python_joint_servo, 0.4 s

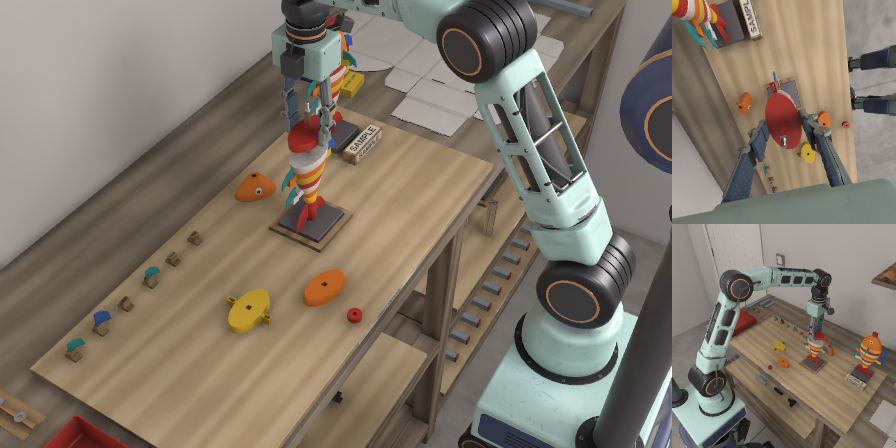R joints 1 27 -18 80 9 74 72, 554 -121 243, 1 0 -100, -100 2 -1, 52. Torso joints 354. Base. Camera -76 821 1121, 37 -61 -70, -85 -52 0
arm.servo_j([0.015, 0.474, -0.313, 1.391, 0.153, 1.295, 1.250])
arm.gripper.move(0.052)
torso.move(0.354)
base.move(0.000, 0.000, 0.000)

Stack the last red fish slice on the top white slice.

arm.servo_j([0.014, 0.492, -0.309, 1.454, 0.161, 1.211, 1.243])
arm.gripper.move(0.048)
